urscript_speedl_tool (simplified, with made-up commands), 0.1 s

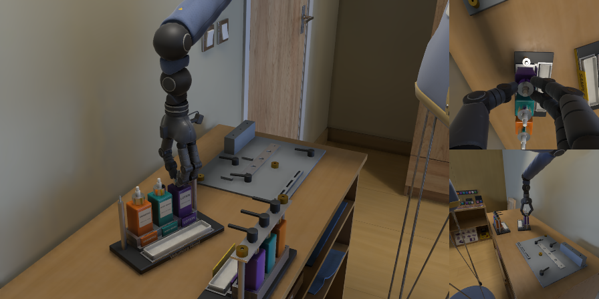R -117 678 1260, 0 100 0, 66 0 -75, 21, tips 0 -22 176, 15 21 178, -15 22 178. Base. Camera 841, 0 43 90, 100 -1 0

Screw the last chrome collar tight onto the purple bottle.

speedl(in_tool([0.009, 0.001, 0.001, 0.02, 0.02, 1.92]), a=5)
rq_move(244)
set_thumb([0.000, 0.000, 0.000])
set_index([0.000, 0.000, 0.000])
set_middle([0.000, 0.000, 0.000])
set_base([0.000, 0.000, 0.00])
